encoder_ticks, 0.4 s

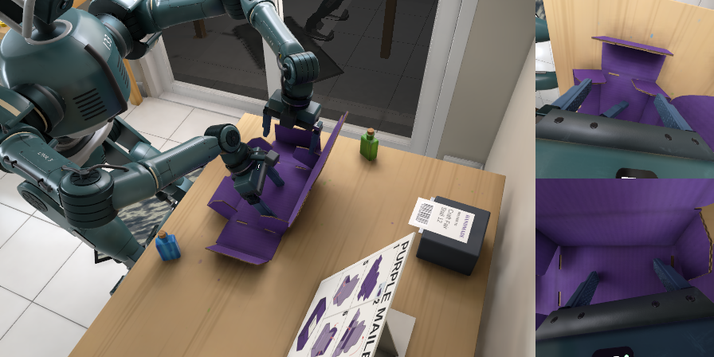R joints 94 20 -107 95 -115 63 -109, 544 -30 18, 47 9 -88, 21 -98 1, 96. L joints 102 18 -108 65 -65 88 -49, 535 100 87, -17 -4 -99, 99 -5 -16, 110. Torso joints 250. Base. Camera 854 -636 852, -31 59 -74, 92 38 -9
3121,2280,826,3124,739,2761,810,96,3210,2249,823,2787,1310,3047,1488,110,250,0,0,2048

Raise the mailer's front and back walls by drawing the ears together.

3112,2262,813,3104,737,2773,809,96,3193,2248,820,2786,1324,3062,1484,110,249,0,0,2048
